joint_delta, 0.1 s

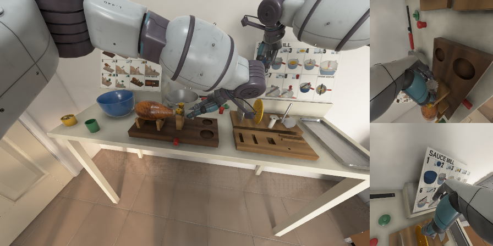R joints 147 45 -94 82 65 -99 81, 889 -369 242, -1 -1 -100, 64 -77 0, 59, tips 21 4 153, 21 112 155, 9 54 93. L joints 151 5 -113 97 75 -103 45, 721 -31 106, -2 85 -53, -92 19 34, 31, tips 22 -34 153, 33 -85 154, 9 -85 154. Torso joints 279. Base. Head 0 36. Camera 266 0 393, 80 0 -59, 0 -100 0

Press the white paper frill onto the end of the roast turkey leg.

R500500500500500500500499t500500500i500500500m500500499 L501500501501500500499485t499484496i499509498m500507498 B500500500 E500500
